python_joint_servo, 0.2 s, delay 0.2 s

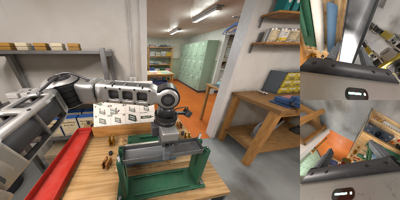R joints 129 93 -95 136 94 -94 -17, 338 -339 328, 48 0 -88, -76 50 -42, 110. L joints 102 26 -94 106 101 -88 15, 390 53 224, 0 0 -100, -91 -42 0, 55. Torso joints 470. Base. Head 17 25. Camera 128 26 537, 87 26 -42, 28 -96 0
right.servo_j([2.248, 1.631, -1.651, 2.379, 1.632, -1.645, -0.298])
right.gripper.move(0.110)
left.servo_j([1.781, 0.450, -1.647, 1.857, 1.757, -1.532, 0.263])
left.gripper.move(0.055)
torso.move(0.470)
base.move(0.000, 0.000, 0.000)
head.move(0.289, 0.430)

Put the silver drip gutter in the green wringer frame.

right.servo_j([2.251, 1.628, -1.648, 2.376, 1.636, -1.649, -0.298])
left.servo_j([1.595, 0.435, -1.780, 1.856, 1.537, -1.373, 0.288])
left.gripper.move(0.045)
torso.move(0.469)
